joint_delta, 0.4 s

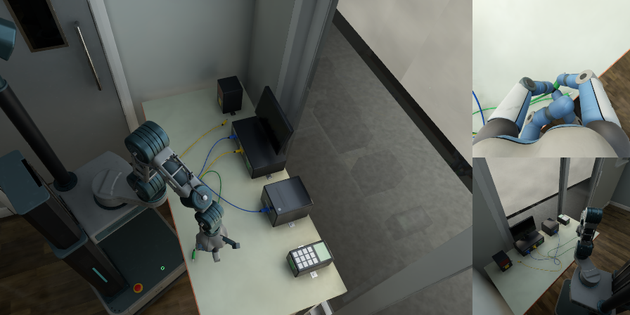R joints 53 27 4 131 1 41 128, 212 -427 883, 0 -7 -100, -88 47 -3, 2, tips 0 -7 156, 28 0 158, 0 14 155, 24 0 98. Torso joints 550. Base. Camera -66 -757 2124, 41 38 -83, 74 -67 5

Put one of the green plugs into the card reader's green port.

R543403538478508392283498t500506497i497500499m500492496r500500500 B500500500
